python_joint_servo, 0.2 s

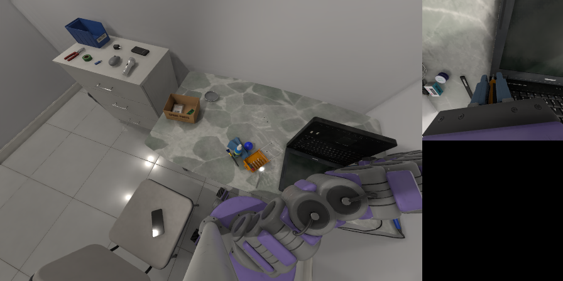R joints 9 21 20 12 -7 19 -73, 601 -349 59, 21 4 -98, -49 87 -7, 19. Torso joints 17. Base. Camera 25 173 796, 38 24 -89, 54 -84 0
arm.servo_j([0.158, 0.375, 0.351, 0.208, -0.124, 0.325, -1.281])
arm.gripper.move(0.019)
torso.move(0.017)
base.move(0.000, 0.000, 0.000)

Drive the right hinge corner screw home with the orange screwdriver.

arm.servo_j([0.205, 0.374, 0.326, 0.221, -0.089, 0.306, -1.637])
arm.gripper.move(0.000)
